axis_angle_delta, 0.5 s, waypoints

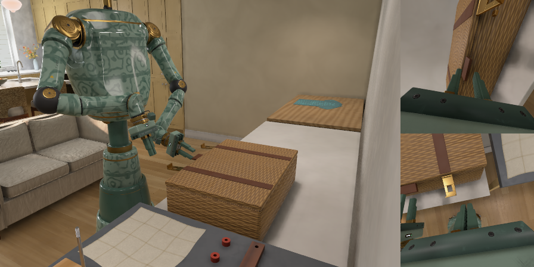R 371 -152 996, 39 2 -92, 7 -100 0, 3. L 419 45 934, 95 -1 -30, -30 -2 -95, 28. Base. Camera 1113 -931 1405, -53 80 -30, 84 55 -1

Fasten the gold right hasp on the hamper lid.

right position: 0.8 1.3 -0.4; rotation: -0.18 0.98 0.00 1.7; gripper: 0.6
left position: -1.9 2.1 2.1; rotation: -0.05 1.00 0.04 10.9; gripper: 2.4
base: 0.0 0.0 0.0
